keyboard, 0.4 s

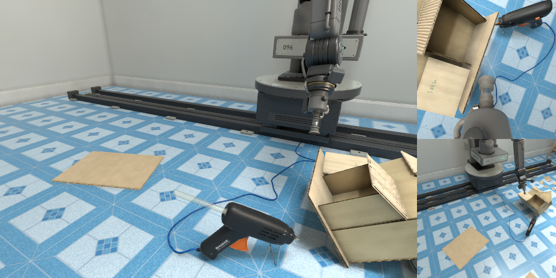R 247 201 513, -17 87 -47, -97 -22 -6, 40. Base. Camera 415, 0 39 92, 100 0 0

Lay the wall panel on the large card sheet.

> d81 f13 w37 i8 e5 l9
